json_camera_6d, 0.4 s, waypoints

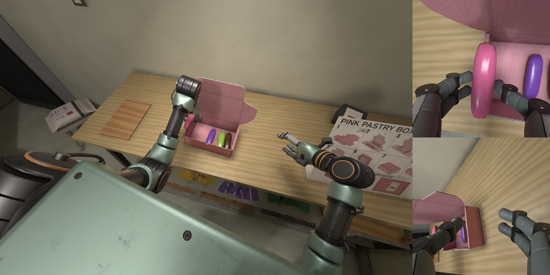R 307 20 611, -25 -30 92, 61 69 39, 49, tips 0 -34 146, 12 32 146, -12 32 146. L -80 -90 755, -9 34 94, 94 33 -3, 29, tips 0 26 145, 12 -19 147, -12 -21 146. Base. Camera 696, 0 -56 -83
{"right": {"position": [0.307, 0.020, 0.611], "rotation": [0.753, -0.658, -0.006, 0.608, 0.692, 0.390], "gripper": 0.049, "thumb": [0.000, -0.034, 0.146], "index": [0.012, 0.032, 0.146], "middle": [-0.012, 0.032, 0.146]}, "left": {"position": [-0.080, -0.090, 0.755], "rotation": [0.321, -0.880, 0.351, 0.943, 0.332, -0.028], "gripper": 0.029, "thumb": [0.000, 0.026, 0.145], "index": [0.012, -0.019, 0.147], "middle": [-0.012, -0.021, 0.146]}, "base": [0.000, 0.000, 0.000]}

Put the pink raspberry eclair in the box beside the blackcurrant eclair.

{"right": {"position": [0.308, 0.020, 0.611], "rotation": [0.752, -0.659, -0.007, 0.609, 0.691, 0.390], "gripper": 0.050, "thumb": [0.000, -0.035, 0.145], "index": [0.012, 0.033, 0.146], "middle": [-0.012, 0.033, 0.146]}, "left": {"position": [-0.029, -0.044, 0.794], "rotation": [0.330, -0.855, 0.400, 0.937, 0.347, -0.031], "gripper": 0.013, "thumb": [0.000, 0.021, 0.144], "index": [0.012, -0.016, 0.146], "middle": [-0.012, -0.019, 0.146]}, "base": [0.000, 0.000, 0.000]}
